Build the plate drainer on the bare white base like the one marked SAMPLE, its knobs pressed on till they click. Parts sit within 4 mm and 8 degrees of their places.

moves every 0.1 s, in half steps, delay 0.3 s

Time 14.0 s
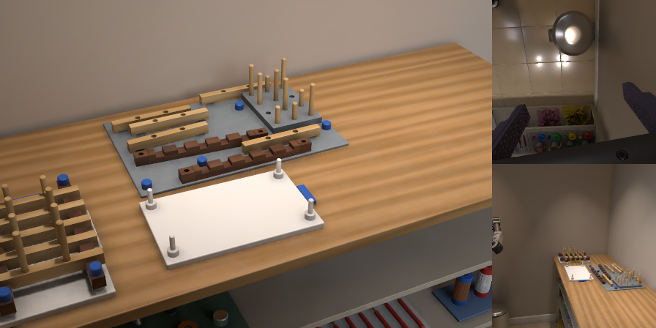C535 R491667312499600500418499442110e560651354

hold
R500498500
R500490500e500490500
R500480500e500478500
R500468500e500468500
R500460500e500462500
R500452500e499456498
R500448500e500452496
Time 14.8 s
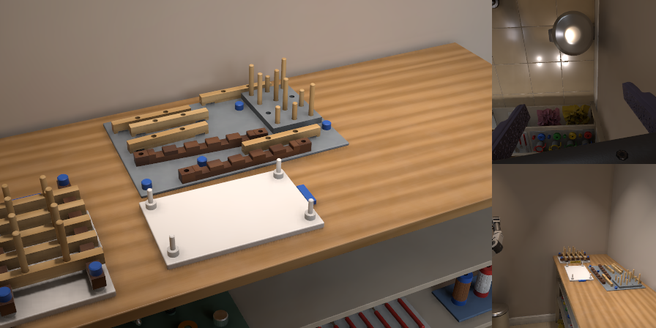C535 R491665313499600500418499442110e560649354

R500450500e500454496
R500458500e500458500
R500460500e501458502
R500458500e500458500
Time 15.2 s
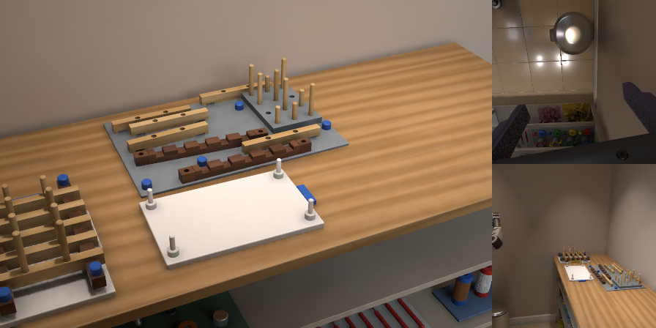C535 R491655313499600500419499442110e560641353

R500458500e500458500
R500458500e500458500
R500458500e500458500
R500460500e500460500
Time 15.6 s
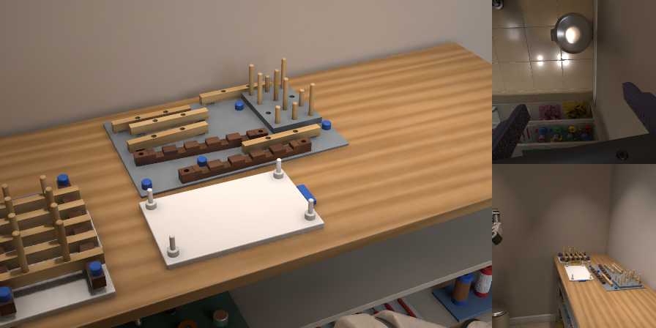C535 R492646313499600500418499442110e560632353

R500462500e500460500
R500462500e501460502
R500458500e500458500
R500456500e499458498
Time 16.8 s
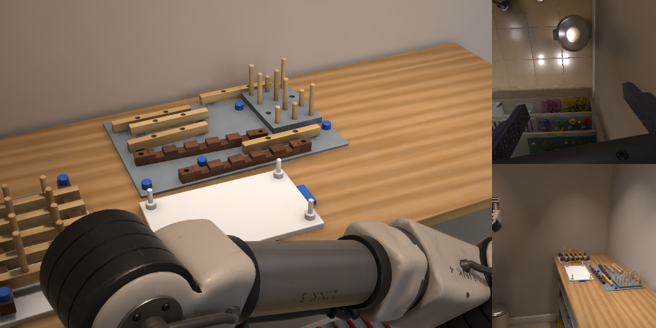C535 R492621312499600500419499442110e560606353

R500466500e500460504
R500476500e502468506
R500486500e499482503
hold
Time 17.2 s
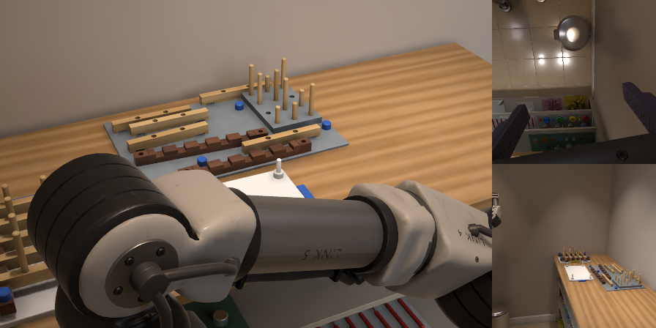C535 R492612312499600500419499442110e560597353

hold
hold
hold
B503499499
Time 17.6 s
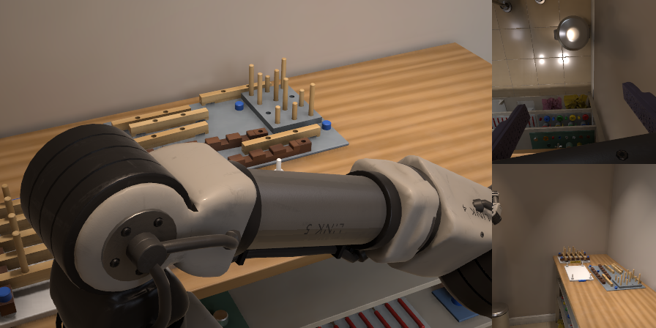C535 R491609313499600500418499442110e560593354

R500500500 B514497497
B530493494
B544490492
B553488490
B555487490
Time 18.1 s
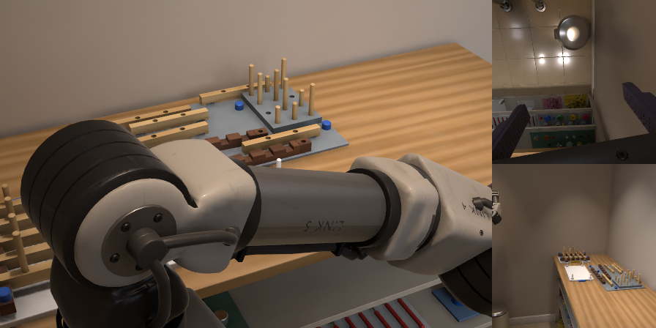C535 R491608314499600500418499442110e559593356

B550488490
B538491493
B522495495
hold
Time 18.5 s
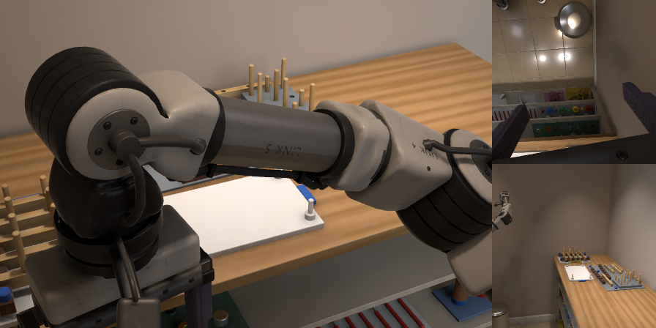C535 R485609338499600500417499445110e555593377

B500500500
B500500500
B502499500
B504499499
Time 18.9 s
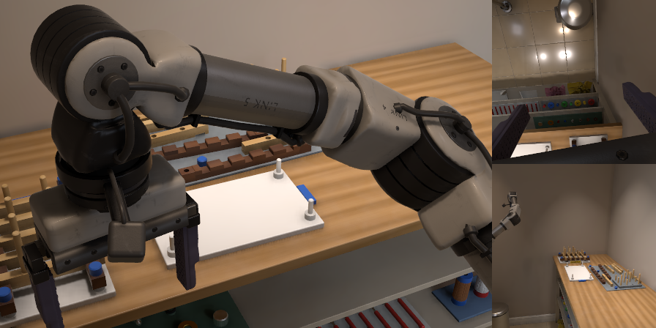C535 R482609352499600500416499446110e552593389

B505499499
B506499499
B507498499
B507498499
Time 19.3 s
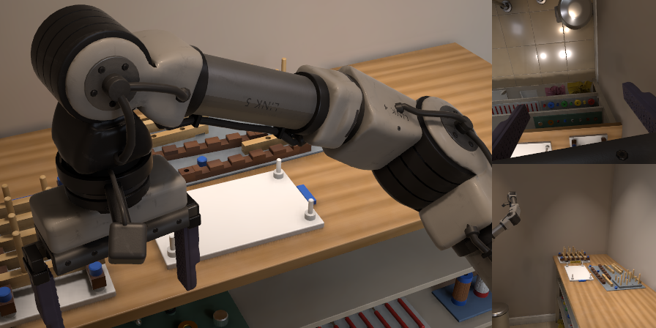C535 R482609352499600500416499446110e552593390

B508498498
B508498498
B509498498
B510498499
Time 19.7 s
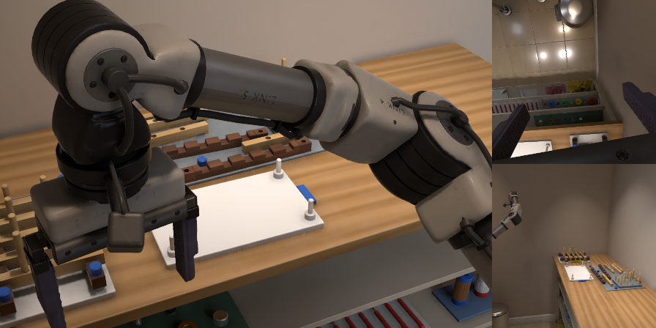C535 R481608355499600500416499446110e552593393

B510498498
B510498498
B511498498
B511497498
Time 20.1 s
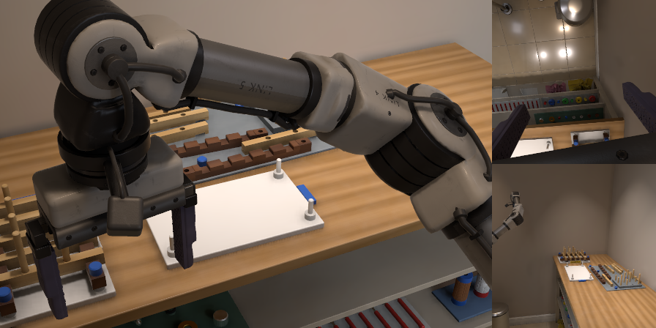C535 R480608359499600500415499447110e551593397

B511497498
B511497498
B511498498
B511498498
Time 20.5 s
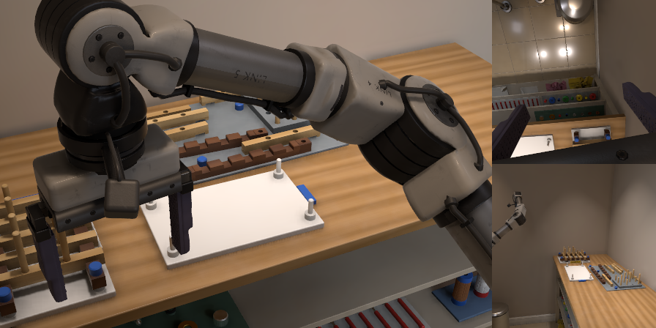C535 R479608364499600500415499447110e550593401

B511498498
B511497498
B510497498
B509498498
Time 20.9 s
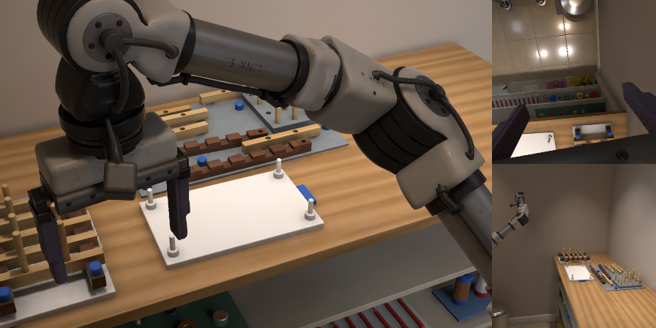C535 R478608369499600500415499448110e549593406

B509498498
B508498498
B508498498
B507499499
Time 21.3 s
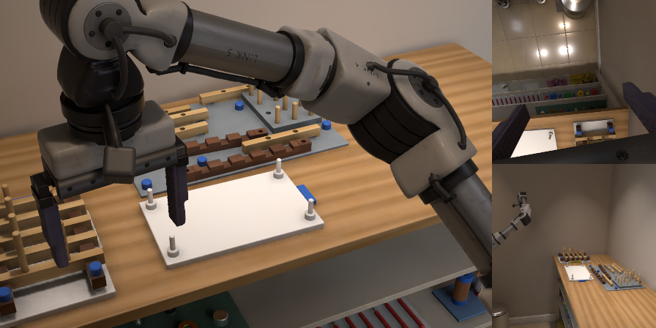C535 R477608374499600500415499448110e548593411

B507499499
B505499499
B504499499
B504499499
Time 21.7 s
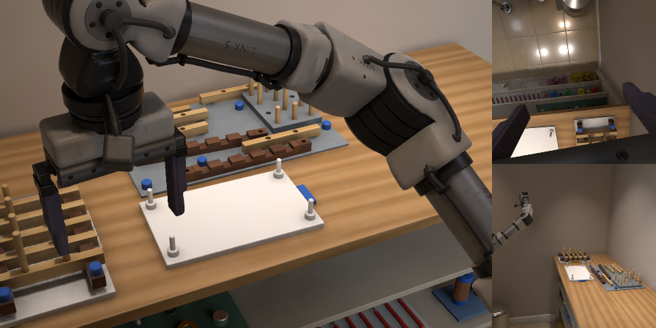C535 R476608379499600500414499448110e548593415

hold
B502499500
hold
hold
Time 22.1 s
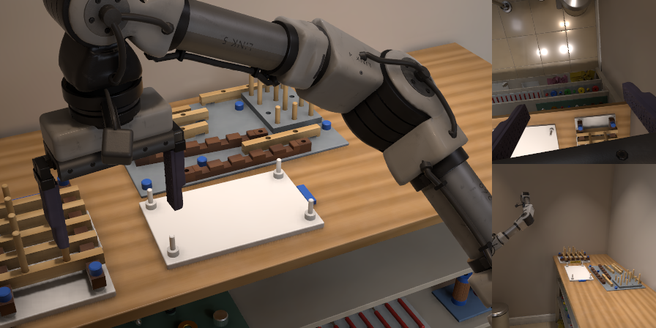C535 R476608380499600500414499449110e547593416

hold
hold
hold
hold
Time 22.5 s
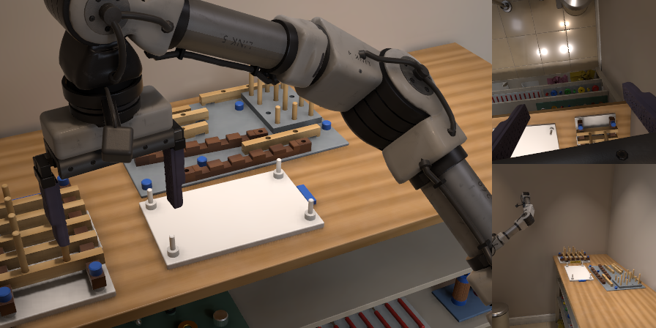C535 R476608381499600500414499449110e547593417

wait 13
R515504509497500499500
R535506518493500497500
R558510531488500493500
R575514539486500490500e559516555
R580516543484500489500e569516555
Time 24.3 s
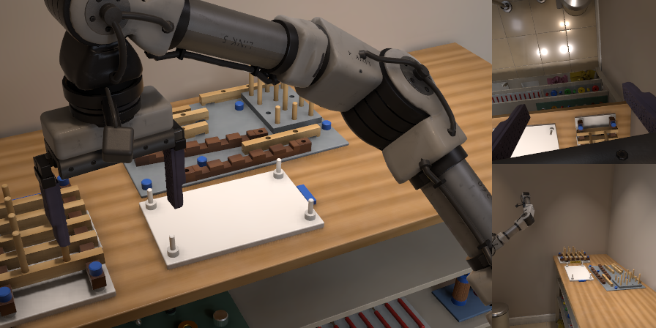C535 R477609381499600500414499449110e548593418

R578514540484500489500e569516548
R577514538482500488500e568518542
R574514538482500488500e569516537
R573512539482500488500e571514533
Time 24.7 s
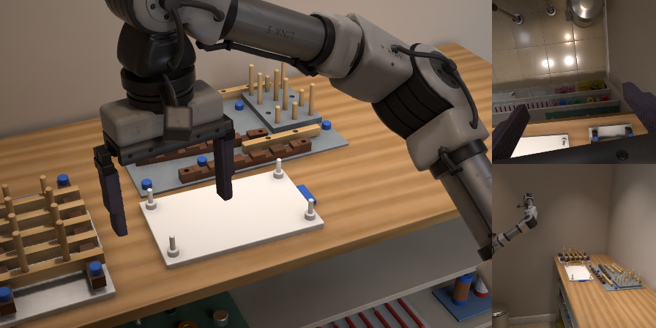C535 R491611389505599490414499449110e560596428

R572512537482500488500e572510527
R573512536484500489500e575506521
R574514538484500489500e581502514
R575512539484500489500e585496507
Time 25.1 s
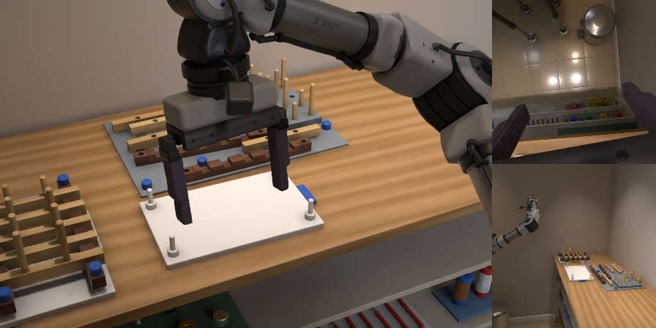C535 R506614397512597478414499449110e574600436

R577512541482500488500e586488497
R574512538484498489500e585480488
R565512534487498491500e575476480
R550508525491500494500e556478480
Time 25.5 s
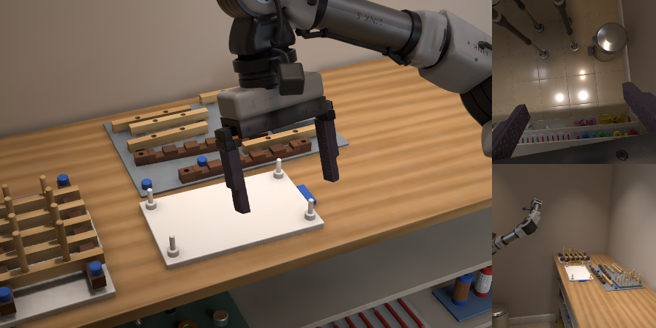C535 R522617404519592467414500449110e591600440

R532504517495500496500e535484484
R515502509e516490492
Re505496497
hold
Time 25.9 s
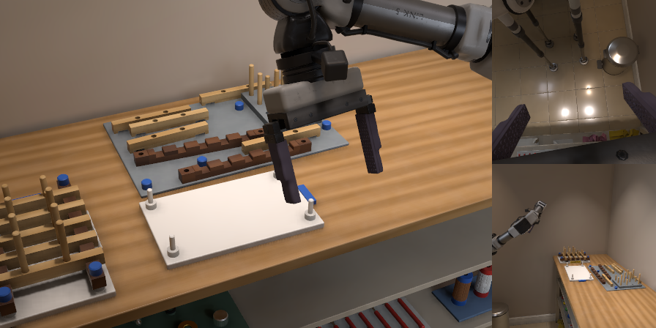C535 R535619411525587458414500449110e607596436

hold
B502497500
B509490500
B518481500
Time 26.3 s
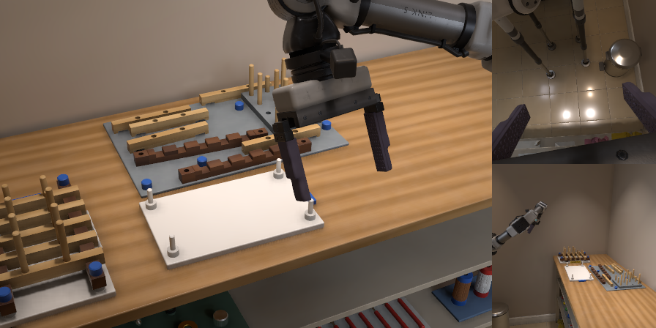C535 R537620412525587457414500448110e609595435

B526472499
B529467499
B529467500
B525472500
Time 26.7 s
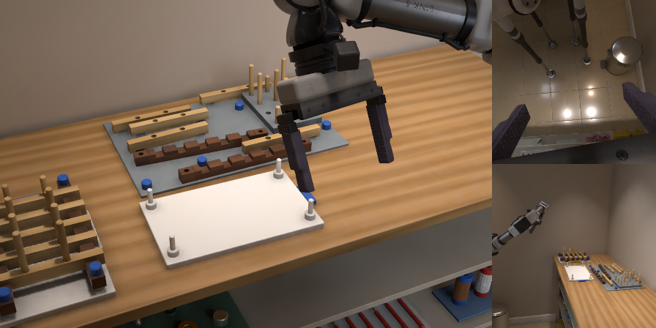C535 R539619418526587458414500448110e610595440

B518480500
B509491500
B507498498
B515501495
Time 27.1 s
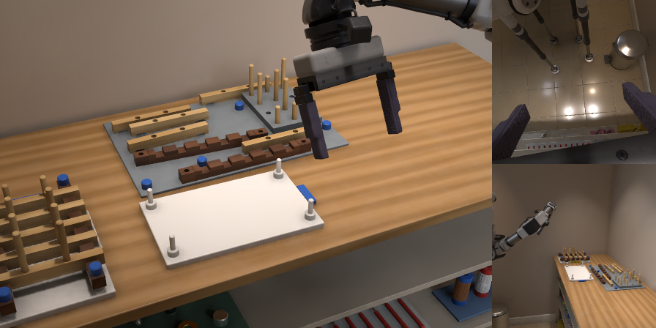C535 R545620435525587457414500449110e616595457

B529499492
B542497490
B553496487
B561496485
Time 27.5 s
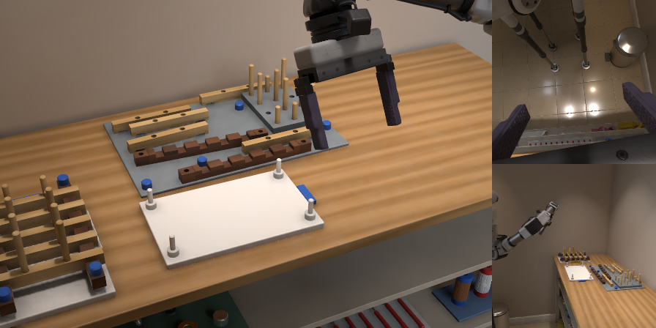C535 R544619440525587458414500449110e616595462

B566495483
B567495483
B566495483
B562495484
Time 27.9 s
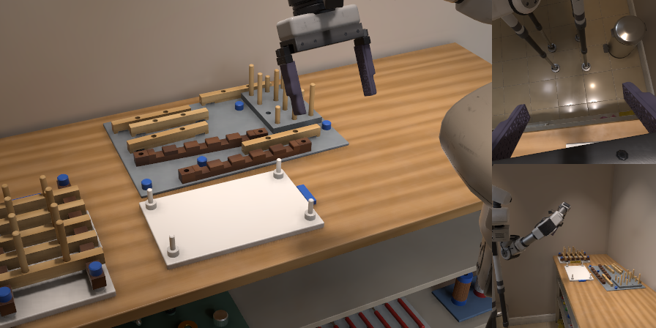C535 R538619464523587456412500453110e612595481

B556495486
B547496488
B537498491
B524499494
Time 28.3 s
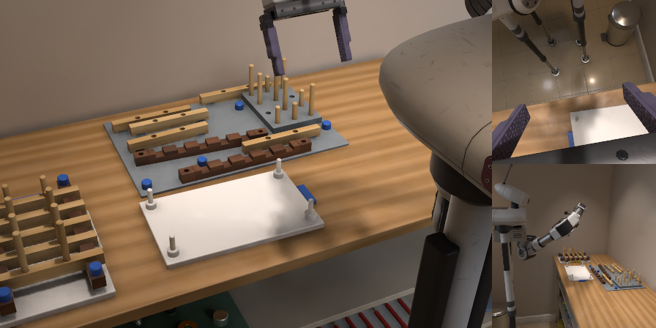C535 R533620493521587455410500457110e607595506

R500498496500500500500 B511500497
hold
hold
hold
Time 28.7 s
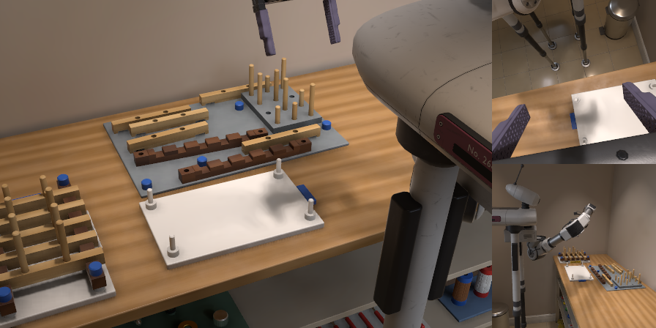C535 R530620508520587454409500459110e604595522

hold
hold
hold
R497502509503500501500
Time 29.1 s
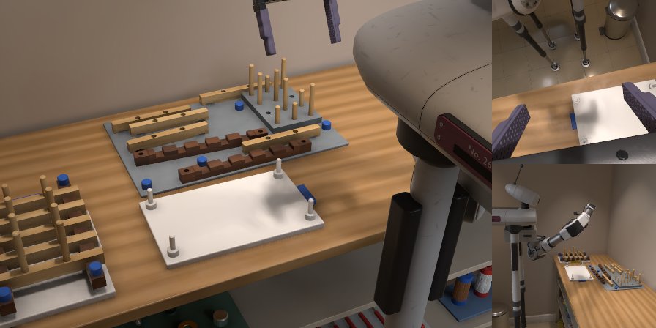C535 R531620507520587454409500459110e604595522

R488512522506500501479
R480542539509500503500e487538528
R473574551513500506500e488554536
R470594557515500509500e493554533
R470598557517500508500e496542524
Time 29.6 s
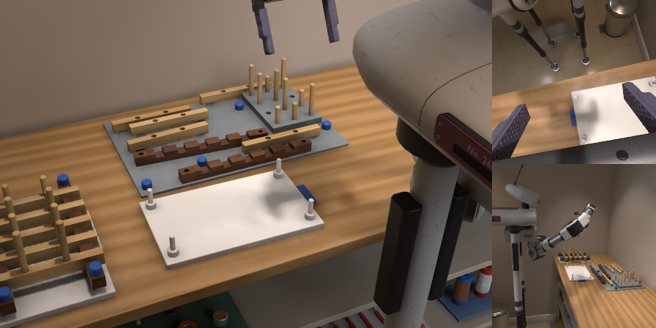C535 R530620510520588456409500459110e603595523

R472598556517500508500e497540521
R472598556520498509500e495536518
R470598557520500509500
R472596556520500509500
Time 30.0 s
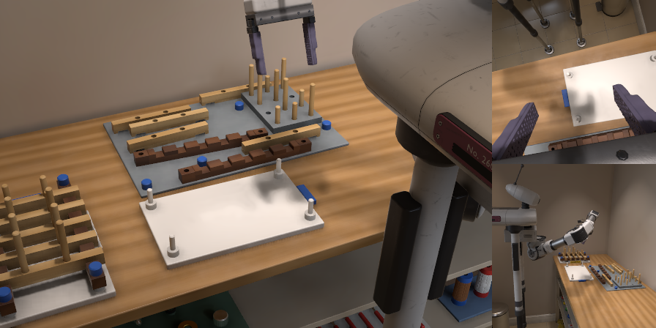C535 R524638521515592465409500459089e602606529

R472596556518500510500
R472596556518498510500
R469598556518500510500
R469598556517500508500
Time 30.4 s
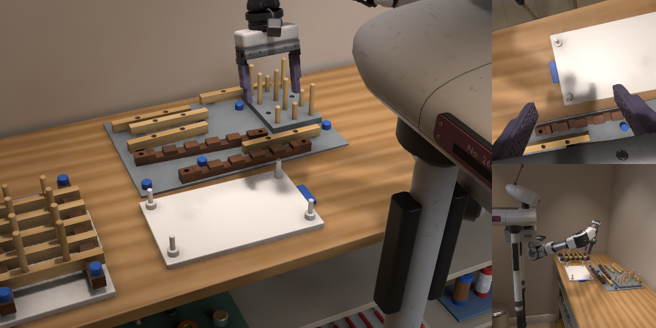C535 R518658533511597477409500459089e600614533

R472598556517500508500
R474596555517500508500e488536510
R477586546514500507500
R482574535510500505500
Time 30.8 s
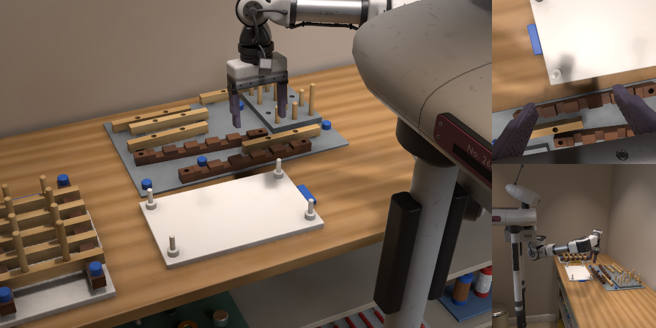C535 R512678544505599489409500458089e598624537

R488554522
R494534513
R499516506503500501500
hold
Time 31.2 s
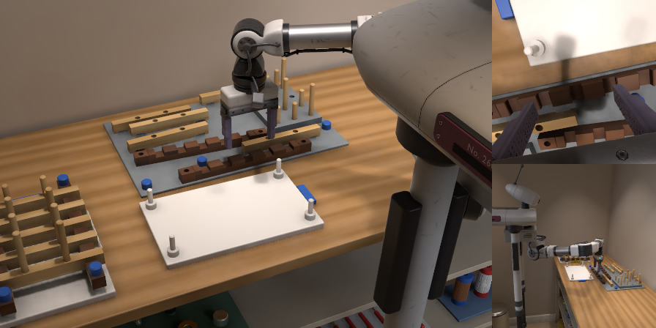C535 R507696554501600499409500458089e596631539

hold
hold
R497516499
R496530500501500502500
